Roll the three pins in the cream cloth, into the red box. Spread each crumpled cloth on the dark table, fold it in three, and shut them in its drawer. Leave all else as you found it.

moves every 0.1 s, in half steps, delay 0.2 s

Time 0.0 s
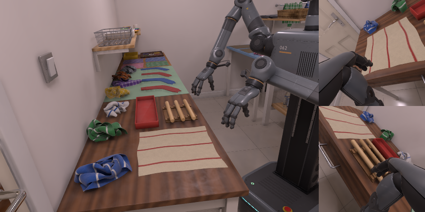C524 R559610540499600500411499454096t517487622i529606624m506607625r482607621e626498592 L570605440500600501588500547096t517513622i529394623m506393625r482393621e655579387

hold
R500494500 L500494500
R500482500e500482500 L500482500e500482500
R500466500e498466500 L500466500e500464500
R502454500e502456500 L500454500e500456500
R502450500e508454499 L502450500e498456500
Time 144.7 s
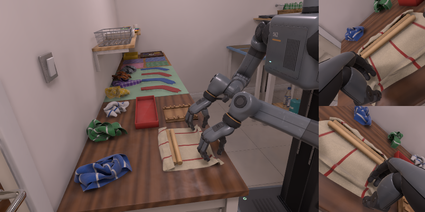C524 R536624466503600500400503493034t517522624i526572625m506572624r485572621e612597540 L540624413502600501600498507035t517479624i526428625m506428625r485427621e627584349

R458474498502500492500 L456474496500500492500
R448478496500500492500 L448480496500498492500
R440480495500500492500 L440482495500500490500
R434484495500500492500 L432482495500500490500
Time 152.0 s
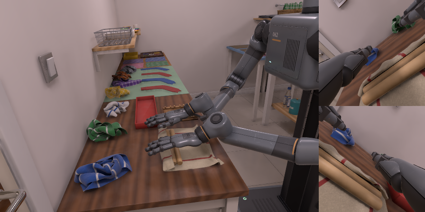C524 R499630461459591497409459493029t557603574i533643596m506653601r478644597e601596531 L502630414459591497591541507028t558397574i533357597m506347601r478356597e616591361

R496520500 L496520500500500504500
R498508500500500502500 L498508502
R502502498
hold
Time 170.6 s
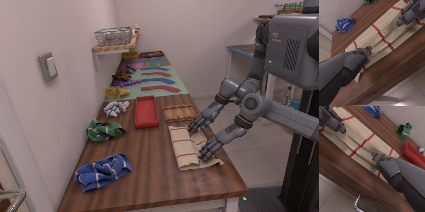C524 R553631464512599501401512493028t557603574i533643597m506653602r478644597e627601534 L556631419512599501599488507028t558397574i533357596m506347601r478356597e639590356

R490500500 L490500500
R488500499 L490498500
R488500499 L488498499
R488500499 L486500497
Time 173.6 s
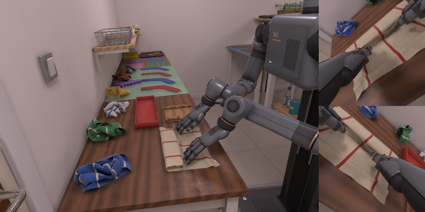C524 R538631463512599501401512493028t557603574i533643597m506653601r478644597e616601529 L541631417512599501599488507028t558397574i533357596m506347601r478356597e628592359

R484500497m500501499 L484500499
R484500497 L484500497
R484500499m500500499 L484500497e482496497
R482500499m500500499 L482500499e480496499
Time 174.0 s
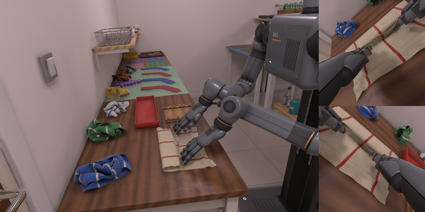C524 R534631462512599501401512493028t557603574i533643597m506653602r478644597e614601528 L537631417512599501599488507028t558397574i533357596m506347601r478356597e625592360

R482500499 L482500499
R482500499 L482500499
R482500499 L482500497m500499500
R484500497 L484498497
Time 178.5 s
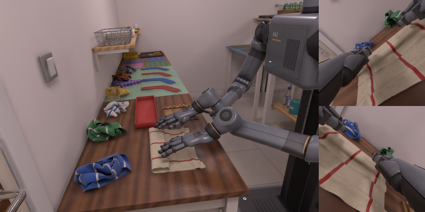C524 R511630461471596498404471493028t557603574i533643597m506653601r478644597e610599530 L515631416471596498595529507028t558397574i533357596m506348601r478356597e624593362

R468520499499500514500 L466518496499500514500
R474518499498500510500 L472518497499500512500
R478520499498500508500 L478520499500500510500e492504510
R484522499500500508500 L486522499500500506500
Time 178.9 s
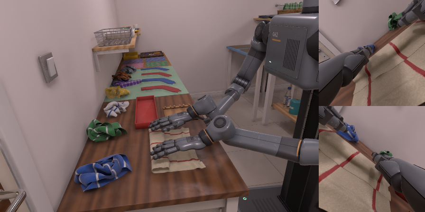C524 R503634460461592497408461493028t557603574i533643597m506653601r478644597e607599528 L506634415461592497592539507028t558397574i533357596m506348601r478356597e621595366

R492522500500500506500 L492522500500500504500
R498514500 L496514500
R500506500
hold
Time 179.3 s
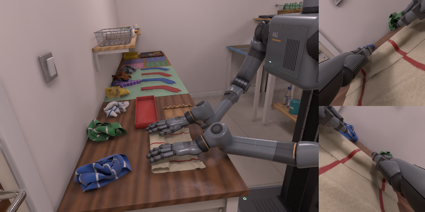C524 R499638460456590497410456493028t557603574i533643597m506653601r478644597e606600526 L502639415456590497590544506028t558397574i533357596m506348601r478356597e620596368

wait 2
R500502500 L502502500
R500504500 L502504500
R500504500 L500506500
R500504500
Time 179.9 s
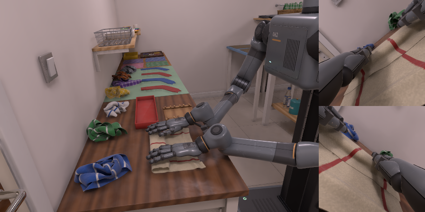C524 R499639460456590497411456493028t557603574i533643597m506653601r478644597e606600526 L502640415456590497590544506028t558397574i533357596m506348601r478356597e620596369

R500504500 L500504500
R502504500 L500504500
R502504500 L500506500
R500506500 L500504500
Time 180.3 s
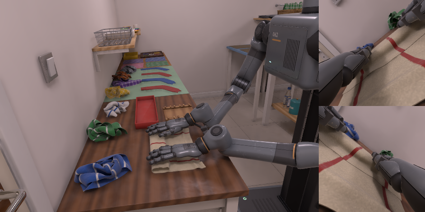C524 R499640460456590497411456493028t557603574i533643597m506653601r478644597e606600526 L502641415456590497590544506028t558397574i533357596m506348601r478356597e620596369

L500502500
Rt501500500
hold
hold
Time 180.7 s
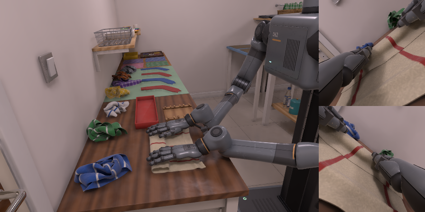C524 R499641460456590496411456493029t557603574i533643596m506653601r478644597e607600526 L502641415456590497590544506028t558397574i533357596m506348601r478356597e620596369

hold
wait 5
R500502500 L500502500
Rt499500500i500499501
R500504500 L500502500
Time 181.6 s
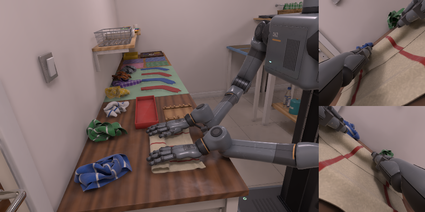C524 R499641460456590496411456493029t558603574i533643596m506653601r478644597e607600526 L502642415456590497590544506028t558397574i533357596m506348601r478356597e620596369

hold
L500502500
hold
Rt501500500 L500504500
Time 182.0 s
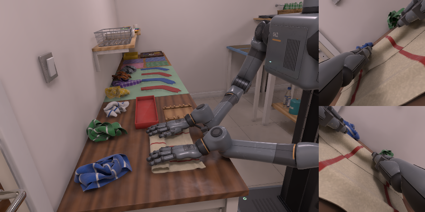C524 R499641460456590496411455493028t557603574i533643596m506653601r478644597e607600526 L502642415456590497590544506028t558397574i533357596m506348601r478356597e620596369

hold
L500502500500500500500
Lt501500500
hold
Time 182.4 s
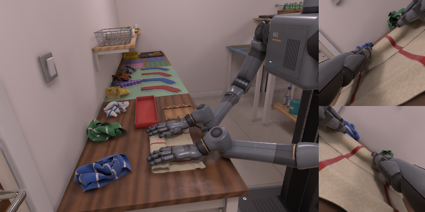C524 R499641460456589496411455493028t558603574i533643596m506653601r478644597e607600526 L502642415456590497589544506028t557397574i533357596m506348601r478356597e620596370

hold
R498502502 L496502500
R492502500 L492502500
R486504499 L486502499
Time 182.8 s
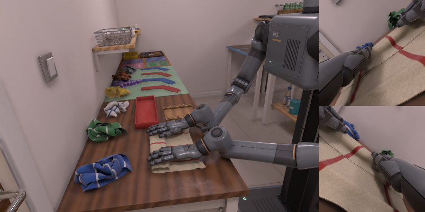C524 R499641460456589496411455493028t558603574i533643596m506653601r478644597e607600526 L502642415456590497589544506028t558397574i533357596m506348601r478356597e620596370

R484504499i500499501 L484502497
R484502499 L484502497
R484502499 L484502497
R484504499i500501499 L484502499
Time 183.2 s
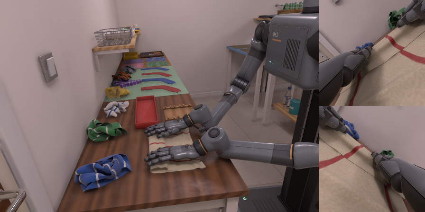C524 R496641460456590496411455493028t558603574i533642597m506653601r478644597e605599525 L500642415456590497589544506028t558397574i533357596m506348601r478356597e618596370

R486504499t499500500 L486502499
R486504499 L486502499
R484504499t499500501 L484502499
R484504499 L484502497
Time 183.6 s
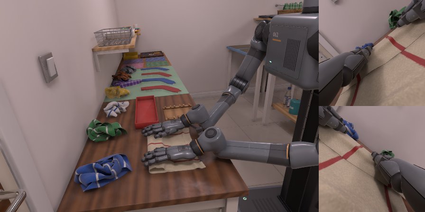C524 R493641460456590496411455493028t558603574i533643596m506653601r478644597e603599523 L497642414456590497589544506028t558397574i533357596m506348601r478356597e616596371

R484504499 L484502497t499500500
R486504499 L484502499
R486504499t501500500 L484502499
R484504499 L484502499
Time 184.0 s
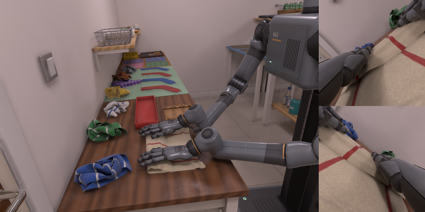C524 R490641459456590496411456493028t558603574i533643596m506653601r478644597e600598522 L493642414456590497589544506028t558397574i533357596m506348601r478356597e614596372

R484504499t499500500 L484500497
R488502499t497501500 L488500499
R494502500
Rt499501500 L498502500t499500501
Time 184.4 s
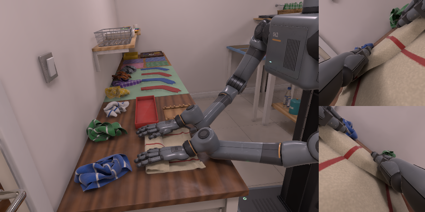C524 R487641459456590496411456493029t559603574i533643596m506653601r478644597e598598521 L491642414456590497590544506028t557397574i533357596m506348601r478356597e611596373

Rt502499500
Rt501500500 Lt498500500
Rt498501500
Rt498501500 Lt498499500
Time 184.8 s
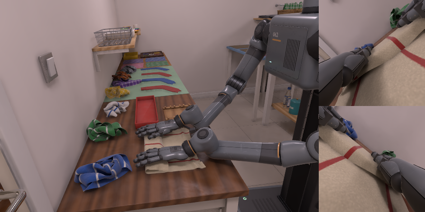C524 R487641459456590496411456493029t559603574i533643596m506653601r478644597e598597520 L490642414456590497589544506028t557397574i533357596m506348601r478356597e610595373

Lt497499500
hold
Lt498500500
Lt499500500
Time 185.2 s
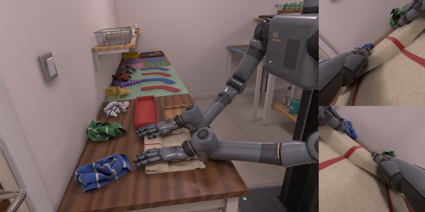C524 R487641459456590496411456493028t557604574i533643596m506653601r478644597e598597520 L490642414456590497589544506027t554396574i533357596m506348601r478356597e610595373

Rt502499499 Lt499499500
Lt498499500
Rt501499500 Lt499500500
hold
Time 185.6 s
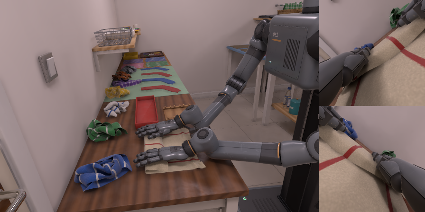C524 R487641459456590496411456493028t557604574i533643596m506653601r478644597e598597520 L490642414456590497589544506027t553396574i533357596m506348601r478356597e610595373

hold
Lt502500500
Rt501500500
R500502500 L502500500
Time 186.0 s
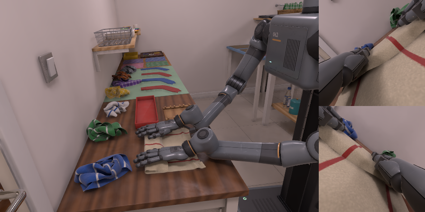C524 R487641459456590496411456493029t558603574i533643596m506653601r478644597e598597520 L490642414456590497589544506027t552395574i533357596m506348601r478356597e610595373

R506502500 L506500500t499500500
R510502500 L510502500t500500499
R512502503 L512502501t498499500
R512502503 L510500502t498499500
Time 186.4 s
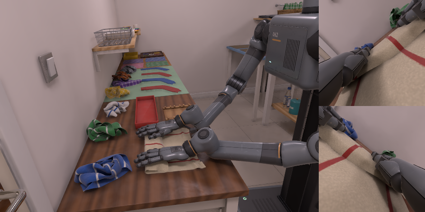C524 R488641459456590496411456493029t558603574i533643596m506653601r478644597e598598521 L491642414456590497590544506026t553395574i533357596m506348601r478356597e611596373

R510504500 L510500500
R510504500t499500501 L510502500t501501500
R512502501 L512502501t504501500
R512504503 L512502501
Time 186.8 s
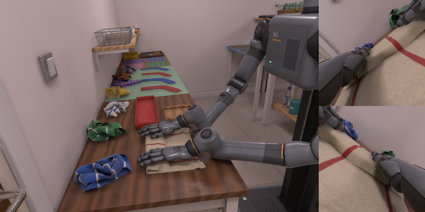C524 R490641459456590496411456493028t558603574i533643596m506653601r478644597e600598522 L493642414456590497590544506026t552395574i533357596m506348601r478356597e613596373

R510504502 L510504500t504501500
R510504502 L510504500t503502500
R510504502 L512502503t503501500
R508504502 L510502502t504502501
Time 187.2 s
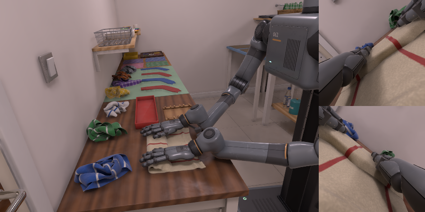C524 R493641459456590496411456493029t558603574i533643596m506653601r478644597e602599522 L496642414456590497589544507027t556396574i533357596m506348601r478356597e615596372

R504504502
Rt500500499
Lt502501500
hold
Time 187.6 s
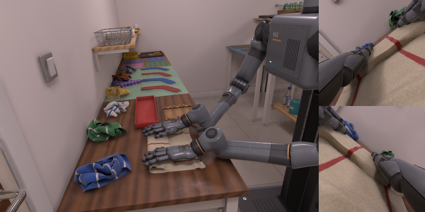C524 R494641459456590496411455493029t558603574i533643596m506653601r478644597e604599523 L497642414456590497589544507029t559397574i533357596m506348601r478356597e617597372

Rt501500500 Lt501500500
hold
Rt501500500 Lt499500500
Lt501500500
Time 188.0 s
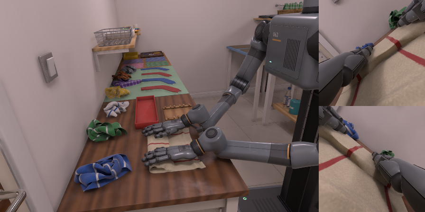C524 R494641460456590496411456493028t558603574i533643596m506653601r478644597e604599523 L497642414456590497589544507029t560398574i533357596m506348601r478356597e617597372

Lt500500499
Lt498499500
Rt500500501
Lt497499500
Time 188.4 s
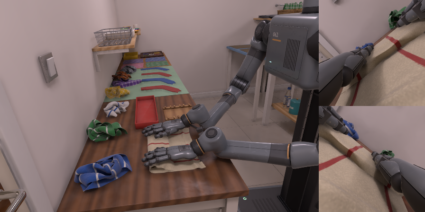C524 R494641460456590496411456493028t558603573i533643596m506653601r478644597e604599523 L497642414456590497589544507029t562398574i533357596m506348601r478356597e617597372

Lt499500500
Rt498501501 Lt499500500
Rt496501500 Lt499500500
Lt500500501
